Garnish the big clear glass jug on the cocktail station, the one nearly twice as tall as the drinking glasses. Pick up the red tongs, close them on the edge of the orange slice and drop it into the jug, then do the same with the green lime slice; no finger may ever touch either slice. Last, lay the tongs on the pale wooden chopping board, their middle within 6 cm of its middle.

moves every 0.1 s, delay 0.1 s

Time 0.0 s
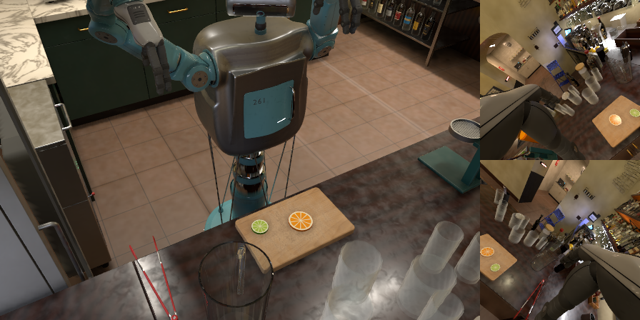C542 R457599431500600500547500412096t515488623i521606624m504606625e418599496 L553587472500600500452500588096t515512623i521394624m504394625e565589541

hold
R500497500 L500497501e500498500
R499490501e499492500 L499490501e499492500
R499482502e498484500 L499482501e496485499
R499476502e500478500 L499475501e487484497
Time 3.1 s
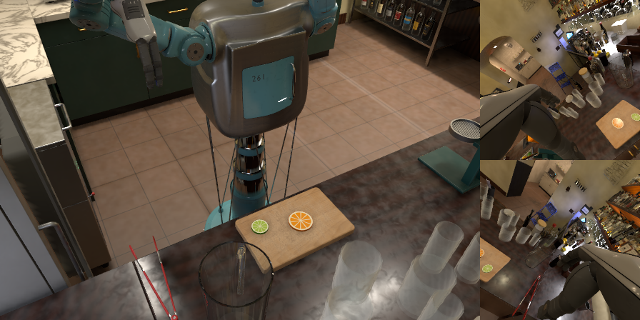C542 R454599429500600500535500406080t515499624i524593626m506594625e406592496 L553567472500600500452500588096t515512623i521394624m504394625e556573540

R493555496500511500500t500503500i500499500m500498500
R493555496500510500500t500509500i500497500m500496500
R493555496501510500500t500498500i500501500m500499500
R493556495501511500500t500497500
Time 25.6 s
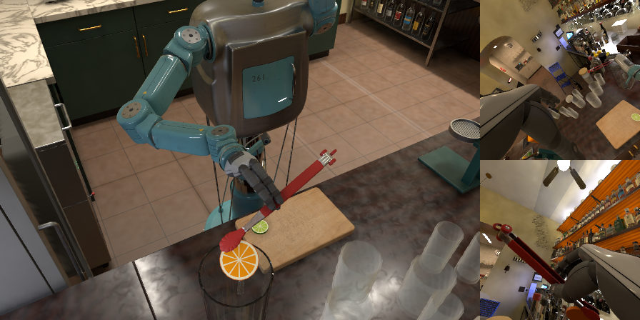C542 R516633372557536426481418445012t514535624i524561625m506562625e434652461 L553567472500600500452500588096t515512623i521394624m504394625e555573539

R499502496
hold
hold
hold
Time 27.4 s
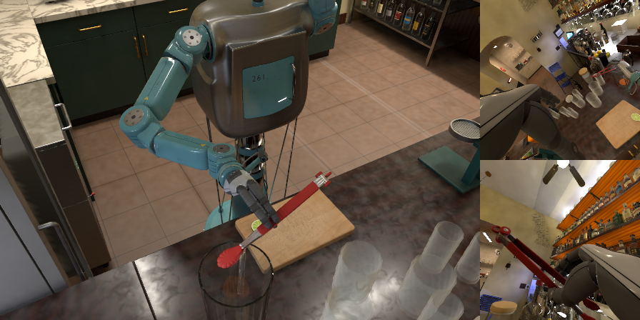C542 R516647373557536426481419445025t514527624i524566625m506568625e434658463 L553567472500600500452500588096t515512623i521394624m504394625e555573539

Rt501504499
R500498501t501509498i500495499m500495498
R503490502t502515496i499492498m500492497
R506480504
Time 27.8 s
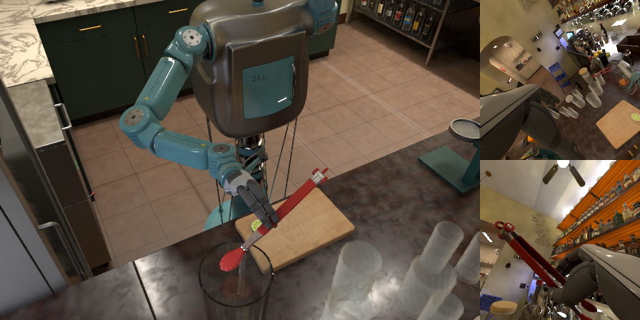C542 R516646373557536427481419445024t514528624i524566625m506567625e434658463 L553567472500600500452500588096t515512623i521394624m504394625e555573539

R509471512502499502500
R509467522504498504500t501508498i500495500
R505477535507498507500t500507498i500495499m500498500
R502493545509497509500t500507498m500497500e479478504
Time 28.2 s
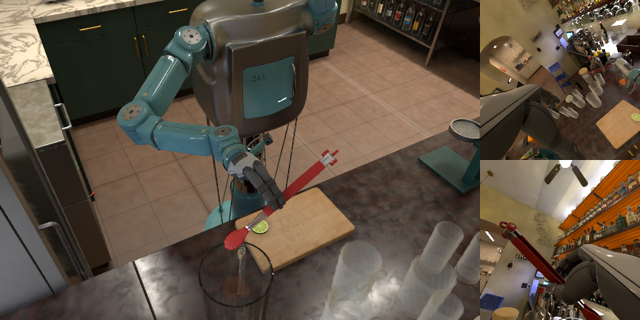C542 R519636378557540428483420443011t515535622i523561624m507562623e433652461 L553567472500600500452500588096t515512623i521394624m504394625e555573539

R502508548511495511500t500508498i499495499
R505516546513495512500m499497499
R509525540514495513500t501509498m499496499
R512531534513495513500i500495499
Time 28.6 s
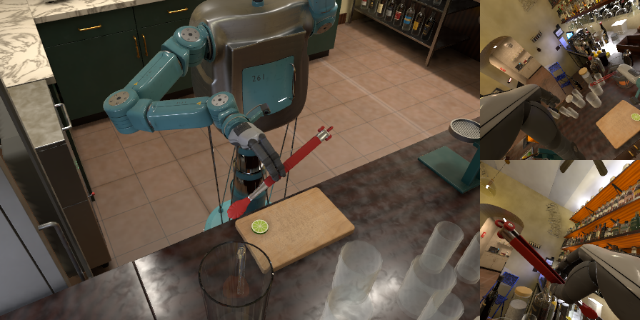C542 R520638398554558439498428430009t514536622i523559624m506561624e426645463 L553567472500600500452500588096t515512623i521394624m504394625e555573539

R514535531513495512500m500496499
R515536530513495512500t501509497i499494498
R515536529513496513500t501510497m500496499e513500493
R516537529513496513500e516500492
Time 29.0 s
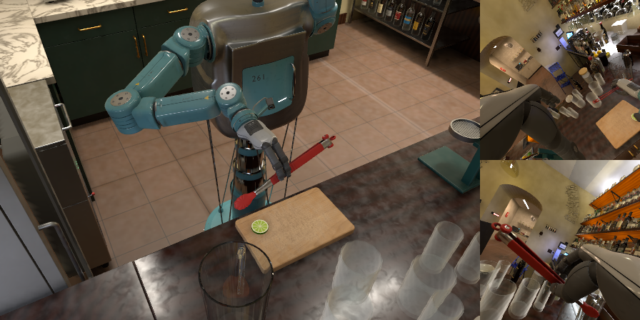C542 R525653412545577455516444419007t514536623i524558625m506560624e428645462 L553567472500600500452500588096t515512623i521394624m504394625e555573539

R516537527513495512500
R517540525513495512500t501511497m500496499
R517542522513496512500
R518544518512496511500
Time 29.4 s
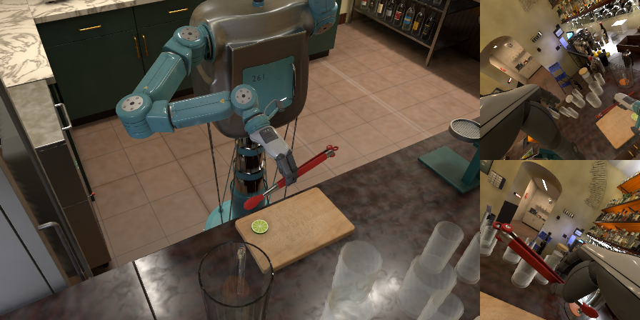C542 R531670425532591473530464412007t514537623i523558624m506559624e436647459 L553567472500600500452500588096t515512623i521394624m504394625e555573539

R520545514511496511500i500494499m500494498
R520546510511496510500e528511496
R519544506509497509500e526510497
R517540502508497507500t502513496i499493498
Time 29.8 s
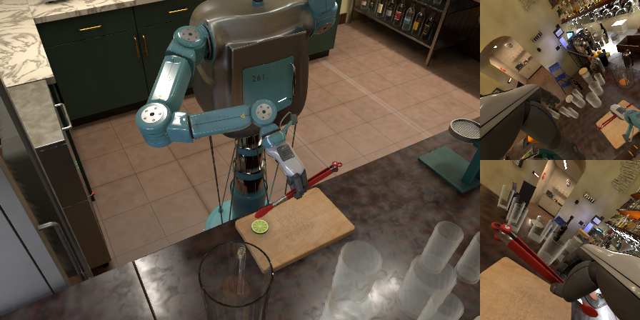C542 R539689432517598491539485409007t514537624i524558625m507559625e447652457 L553567472500600500452500588096t515512623i521394624m504394625e555573539

R514532501506498505500
R510522500504498504500
R505510500
R501503500
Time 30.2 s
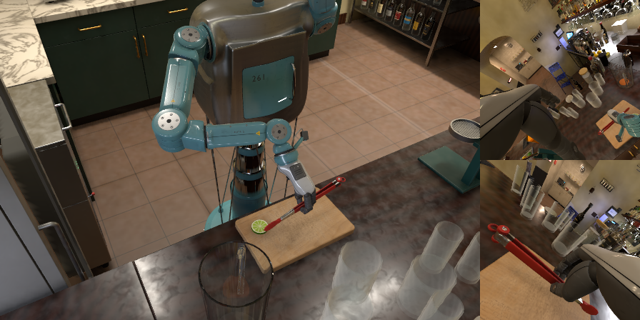C542 R545703433508600500543497410007t514537624i524557625m507559625e456657457 L553567472500600500452500588096t515512623i521394624m504394625e555573539

hold
hold
R499505502499504499500
R498511503498506499500
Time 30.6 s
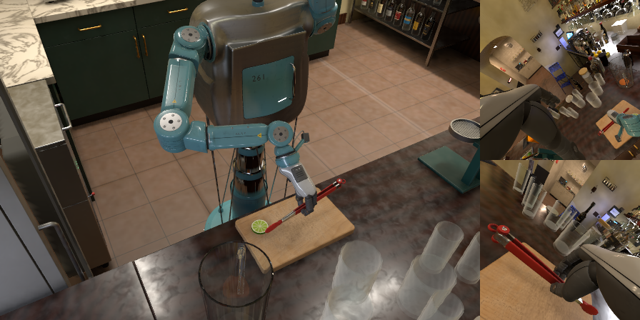C542 R545704433508600501543497410007t514537624i524557625m507559625e456657457 L553567472500600500452500588096t515512623i521394624m504394625e555573539

R498517504498505499500
R498518505499503500500
R494513512499502500500
R490505518
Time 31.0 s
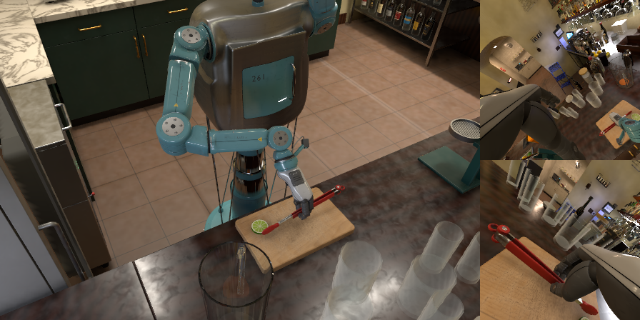C542 R544711435509600498537495407007t514537624i524557625m507559625e457661459 L553567472500600500452500588096t515512623i521394624m504394625e555573539

R489501520e490501501
R491501518e492499501
R494500510
R498500504m499493497
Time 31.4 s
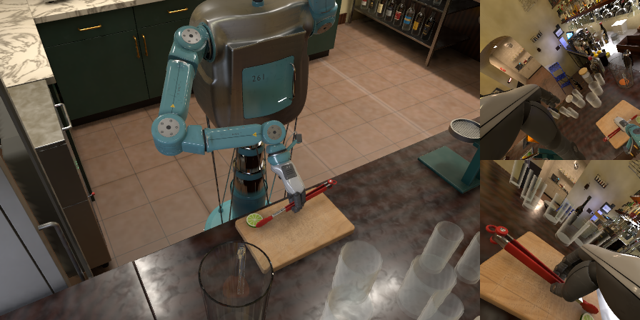C542 R540712443509600497537494407007t514537624i524557625m507559625e453662460 L553567472500600500452500588096t515512623i521394624m504394625e555573539

hold
hold
hold
hold
R499500503
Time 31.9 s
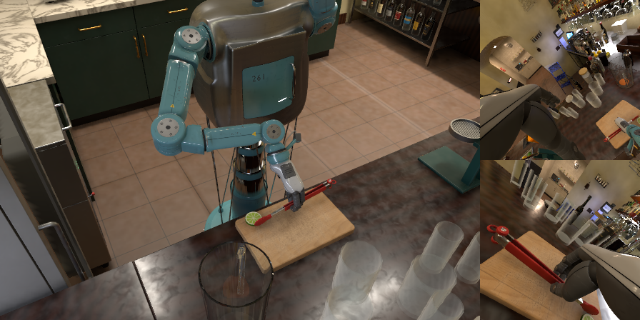C542 R539712443509600497537494407007t514536624i524557625m506559625e453663460 L553567472500600500452500588096t515512623i521394624m504394625e555573539

R497500505
R497500506
R497499505
R498499504
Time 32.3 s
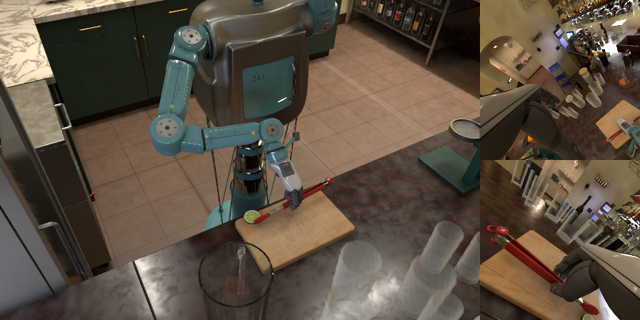C542 R539712445509600497537494407007t514536624i524557625m506559625e452663460 L553567472500600500452500588096t515512623i521394624m504394625e555573539

hold
R499496501497500499500
R500492500493500497500
R500487500489500495500
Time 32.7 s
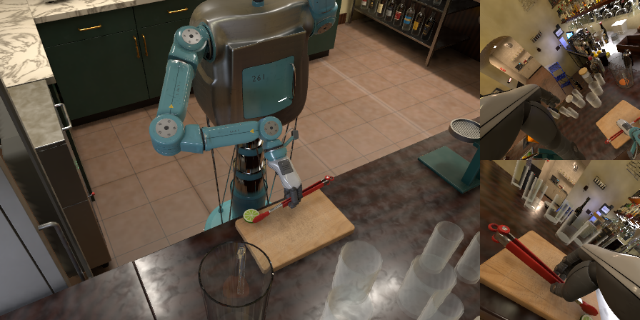C542 R538711446510599494537491407007t514536624i524557625m506559625e451663460 L553567472500600500452500588096t515512623i521394624m504394625e555573539

R499486503486501493500
R494491512484501492500
R489498521484500492500
R486503526483500493500e490516511
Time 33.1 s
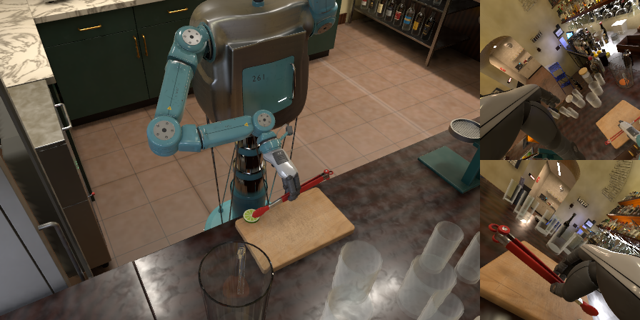C542 R537707448520594474534469411007t514536624i524557625m506559625e449665462 L553567472500600500452500588096t515512623i521394624m504394625e555573539

R485504528483501492500e492518512
R485504529483501492500e494520514
R485504528483500492500e495521515
R486504527484500492500
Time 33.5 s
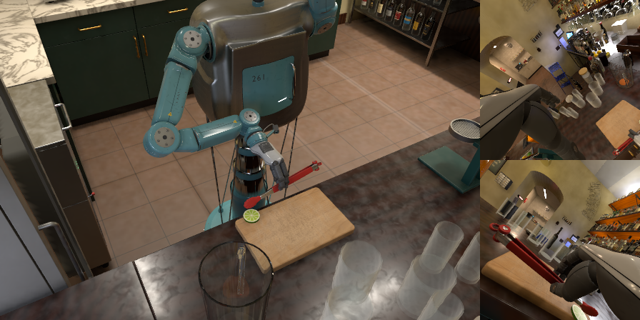C542 R531708459530582452528444422007t514536624i524557625m506559625e445673467 L553567472500600500452500588096t515512623i521394624m504394625e555573539

R487504524485500493500
R490503519488501495500e495518517
R494502513492501496500t503514496e495515515
R497501507496500498500
